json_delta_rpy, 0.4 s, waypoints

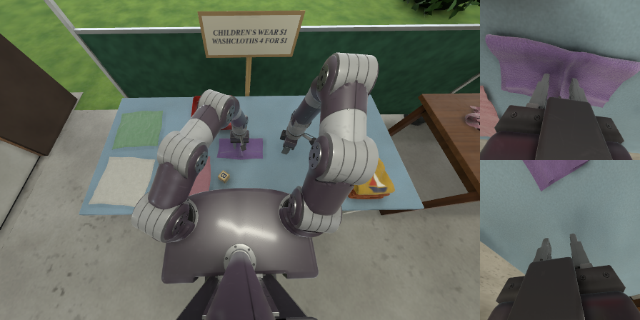R 392 -242 127, 1 0 -100, 94 -35 1, 39. L 467 -15 27, 0 0 -100, -2 -100 0, 42. Base. Camera 2 -3 841, 42 -1 -91, -3 -100 0

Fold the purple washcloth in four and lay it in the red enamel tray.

{"right": {"position": {"x": -0.3, "y": 0.1, "z": 0.1}}, "left": {"position": {"x": 3.1, "y": 0.0, "z": 20.4}, "rotation": {"roll": 0.1, "pitch": 0.1, "yaw": -0.1}, "grip": 0.48}, "base": {"forward": 0.0, "left": 0.2, "turn_left": 0.0}}
